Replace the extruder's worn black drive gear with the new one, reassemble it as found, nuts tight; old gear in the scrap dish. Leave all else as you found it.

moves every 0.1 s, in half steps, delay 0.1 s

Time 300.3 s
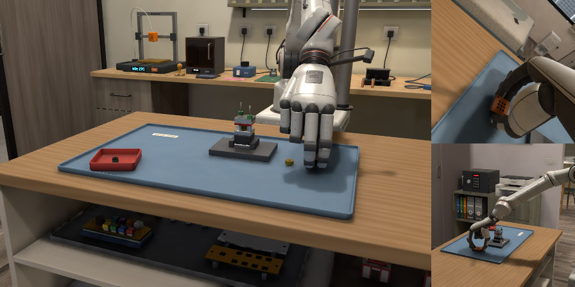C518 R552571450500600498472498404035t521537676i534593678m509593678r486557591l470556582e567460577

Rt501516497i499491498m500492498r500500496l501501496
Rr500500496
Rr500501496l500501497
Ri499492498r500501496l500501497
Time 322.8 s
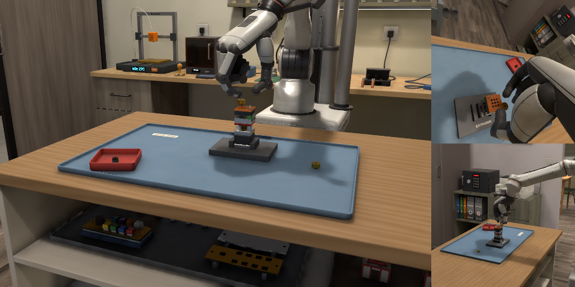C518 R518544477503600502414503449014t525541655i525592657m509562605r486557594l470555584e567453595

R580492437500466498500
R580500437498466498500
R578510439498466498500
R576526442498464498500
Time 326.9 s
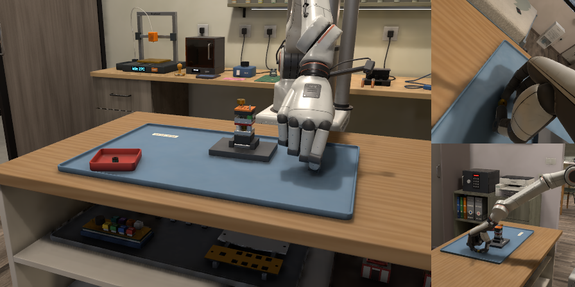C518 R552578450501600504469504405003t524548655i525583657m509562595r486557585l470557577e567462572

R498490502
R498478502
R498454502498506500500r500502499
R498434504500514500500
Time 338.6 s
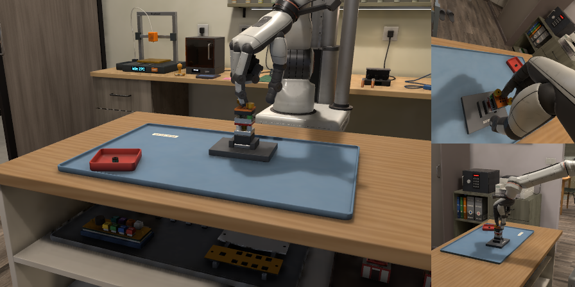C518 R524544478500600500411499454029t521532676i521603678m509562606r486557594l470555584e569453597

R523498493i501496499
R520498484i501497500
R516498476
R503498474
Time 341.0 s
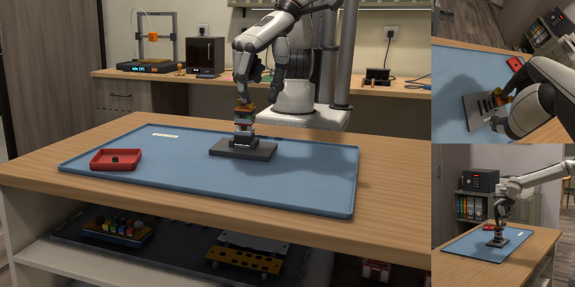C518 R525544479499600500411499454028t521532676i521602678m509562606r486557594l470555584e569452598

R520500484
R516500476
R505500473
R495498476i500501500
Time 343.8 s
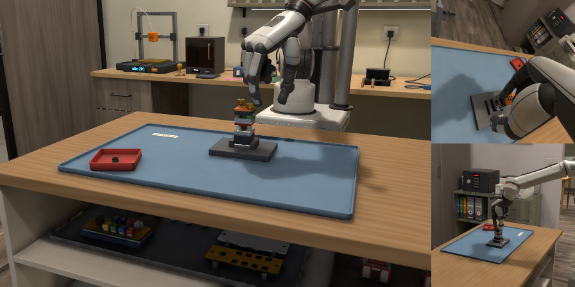C518 R530544474499600500411499454026t521532676i521597678m509561606r486557594l470555584e569453594

R479500488i500503501
R475500497i499505501
R472500503
R467498508i499505500
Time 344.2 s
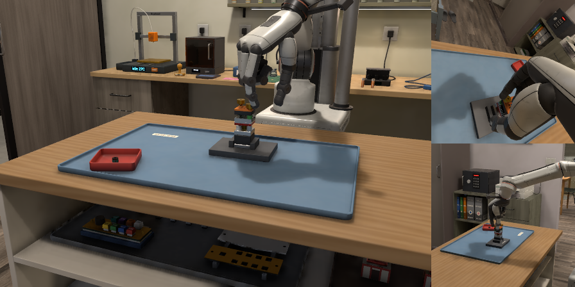C518 R527544471500600500411500454025t521532676i522596678m509561606r486557594l470555584e568454590

R467500512i498505500
R479498510
Ri500499500
hold
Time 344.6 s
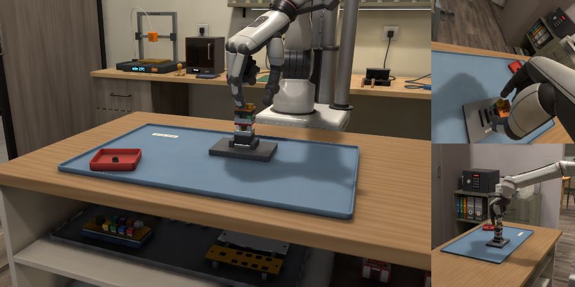C518 R521544472500600500411500454028t521533676i521602678m509562606r486557594l470555584e567454591

hold
Ri500499500
R500500504
R504500516
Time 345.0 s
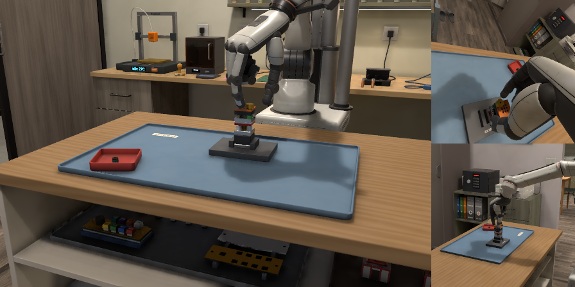C518 R521544472500600500411500454028t521533676i521601678m509562606r486557594l470555584e567454591

R509498527
R511496529
R515498527
R518500520i500497499
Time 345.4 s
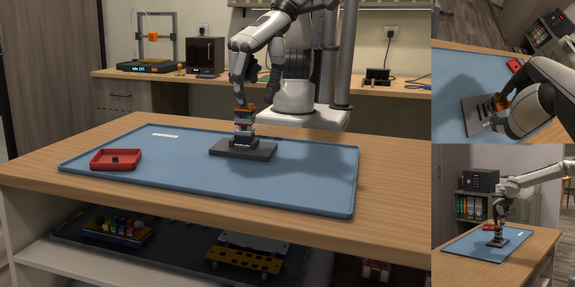C518 R522544476499600500411499454028t521532676i521602679m509562606r486557594l470555584e568453595

R522500514i500496499
R525500503
R525498493i500497500
R520498484
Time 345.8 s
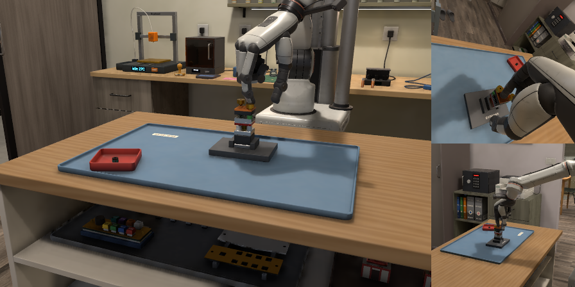C518 R527544479499600500411499454027t521532676i521600678m509562606r486557594l470555584e569452598

R514498476i501499500
R503498474i501501500
R495498476i500501500
R486500481i500502500
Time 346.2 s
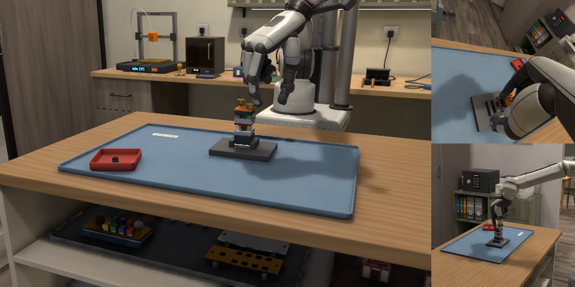C518 R530544473499600500411500454026t521532676i522597677m509561606r486557594l470555584e569453594

R479500488i499504501
R475500497
R472498503i499505501
R469498509
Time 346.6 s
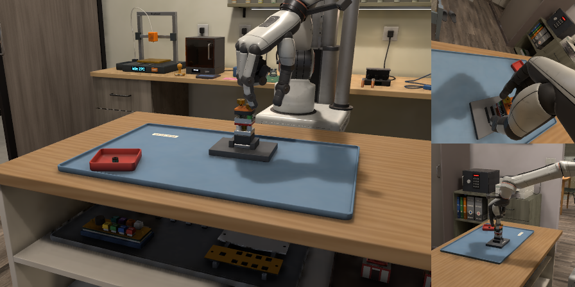C518 R526544471500600500412500453026t521532676i522598678m509562606r486557594l470555584e568454590

R467500512i498503500
R479498508
Ri500499500
hold
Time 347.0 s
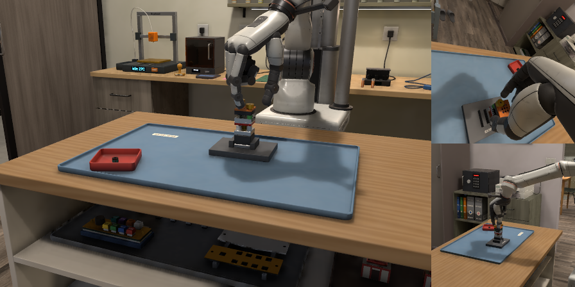C518 R521544472500600500411500454028t521533676i521602678m509562606r486557594l470555584e567454591

Ri500498500
R501498506
R504498518
R509498527
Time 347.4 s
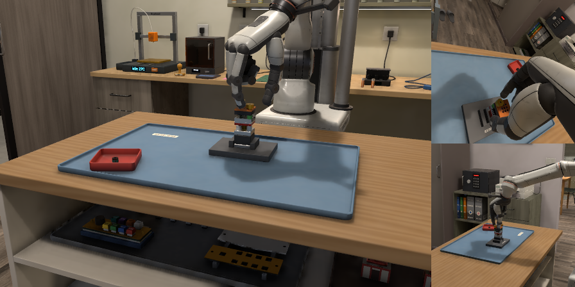C518 R521544472500600500411500454027t521532676i521601678m509562606r486557594l470555584e567454591

R513498529
R515500525
R518500518
R521498512i501497499
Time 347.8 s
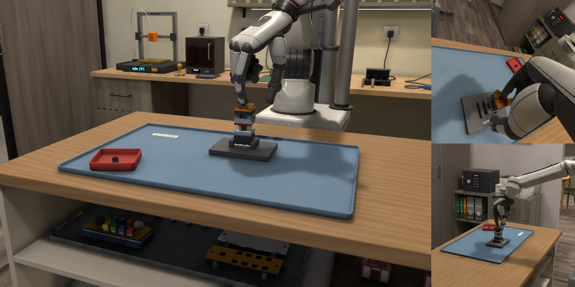C518 R523544477499600500411499454028t521532676i521602679m509562606r486557594l470555584e568453596

R525498503i501496499
R523500493
R520500484
R514498476
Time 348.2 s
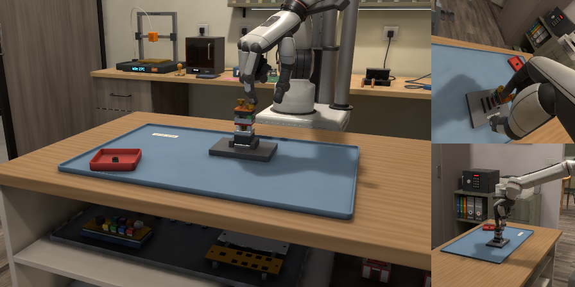C518 R529544478499600500411499454026t521532676i521598677m509562606r486557594l470555584e569453597

R503498475
R495498476i500501500
R488500481i500502500
R479500488i499504501
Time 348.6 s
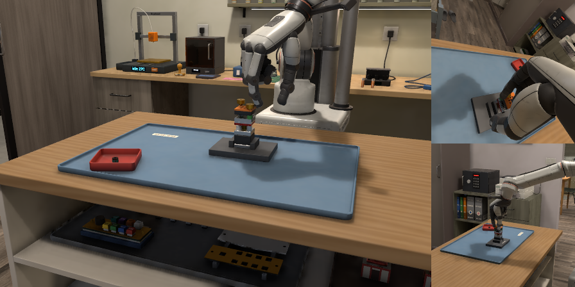C518 R530544473500600500411500454025t521532676i522597677m509562606r486557594l470555584e569454592

R475498495
R472498503i499505501
R467498510i498506501
R467500512
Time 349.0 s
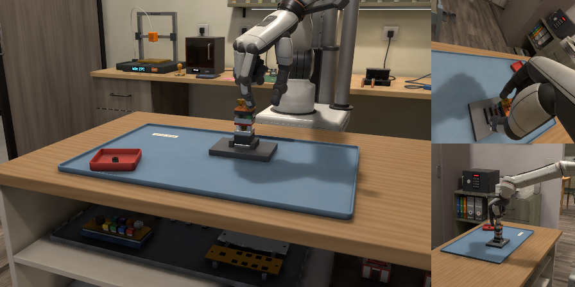C518 R524544471500600500412500453026t521533676i522599678m509562606r486557594l470555584e568454590

R479500510
Ri500499500
Ri500498500
hold
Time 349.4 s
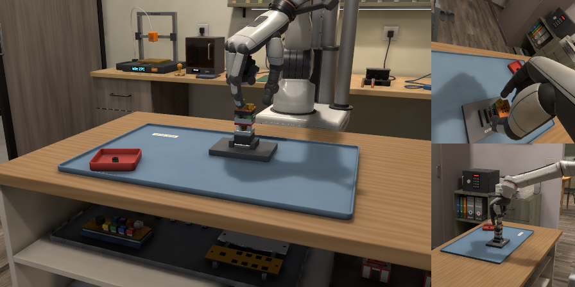C518 R521544472500600500411500454028t521533676i521602678m509562606r486557594l470555584e567454591

R498498502
R496498500498500502500
R494498499497500506500
R496498498495500509500
R496500498495500509500
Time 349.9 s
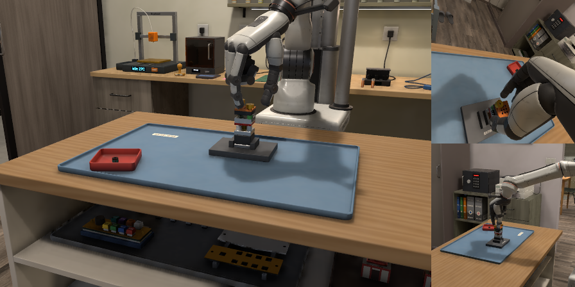C518 R520544472498600499411497454028t521532676i521601678m509562606r486557594l470555584e567454591

R494502499495500509500
R494504501497500506500
R496502500496500504500
hold
